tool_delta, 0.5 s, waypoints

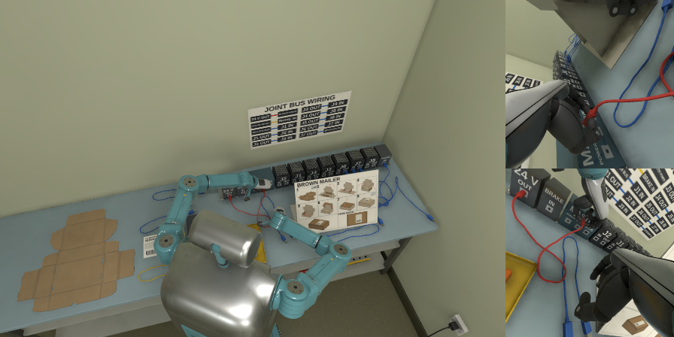R 55 1401 791, -1 100 0, 19 0 98, 17, tips 17 25 106, 17 69 107, 6 43 74. L -14 1407 992, -7 94 33, -98 0 -21, 2, tips 18 -34 106, 18 -57 108, 6 -45 63. Base. Camera 1492, -4 78 63, 100 5 0

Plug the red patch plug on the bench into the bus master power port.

R500500500500500500501t500500500i500500500m500500499 L504519531501504503498t501490496i502511494m500500500
